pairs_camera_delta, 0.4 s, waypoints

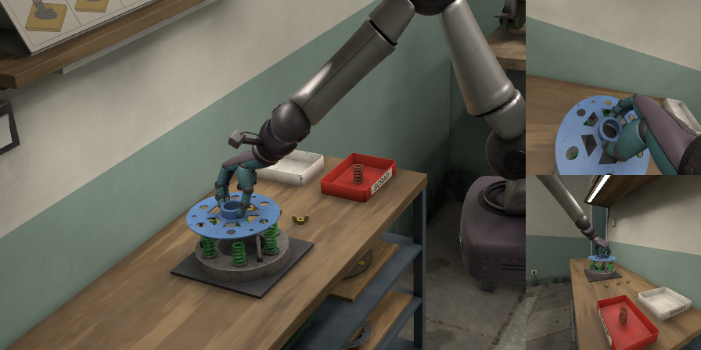R -61 63 1774, -16 95 27, -61 -31 73, 40, tips 15 19 124, 23 74 126, 6 74 125, -10 42 56, -22 42 51. Camera 1815, -8 -89 -44

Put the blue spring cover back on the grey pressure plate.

position x=+11 y=+1 z=+7 rotation rx=+0.0 ry=+0.1 rz=-0.2 grip=-15 thumb thumb_x=+2 thumb_y=+29 thumb_z=-7 index index_x=-2 index_y=-16 index_z=-3 middle middle_x=-1 middle_y=-13 middle_z=-4 ring ring_x=+0 ring_y=+0 ring_z=+0 little little_x=+0 little_y=+0 little_z=+0
